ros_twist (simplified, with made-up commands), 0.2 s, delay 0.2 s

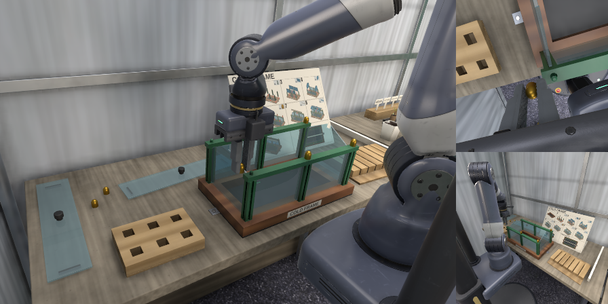R 299 233 184, 0 1 -100, 0 -100 -1, 15. Base. Camera -154 569 504, 74 -49 -46, -53 -85 6

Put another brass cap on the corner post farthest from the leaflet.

twist: {linear: {x: -0.003, y: -0.025, z: -0.010}, angular: {x: 0.00, y: 0.00, z: 0.00}}
gripper: {position: 0.000}
cmd_vel: {linear: {x: 0.000, y: 0.000}, angular: {z: 0.00}}
